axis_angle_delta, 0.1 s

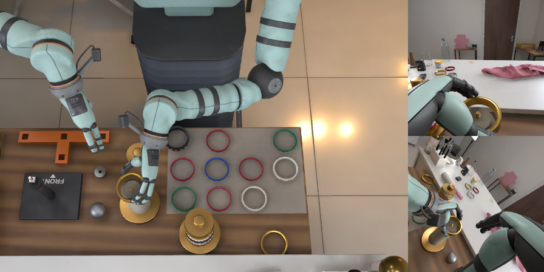R 445 -207 312, 0 0 -100, 94 34 0, 81, tips 13 -10 103, 18 89 104, 3 90 105. L 538 -141 176, 35 -63 -69, -91 -41 -9, 66, tips 13 0 104, 18 -77 105, 4 -82 105. Base. Camera 848 33 1283, -37 0 -93, 1 100 0

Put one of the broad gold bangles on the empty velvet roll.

right position: 0.0 0.0 0.0; rotation: -1.00 0.01 0.02 0.1; thumb: 0.0 0.0 0.0; index: 0.0 0.0 0.0; middle: 0.0 0.0 0.0
left position: 0.0 0.0 -2.5; rotation: 1.00 0.10 0.00 0.6; gripper: 6.2; thumb: 0.0 -0.2 0.0; index: 0.0 0.0 0.0; middle: 0.0 0.3 0.0
base: 0.0 0.0 0.0
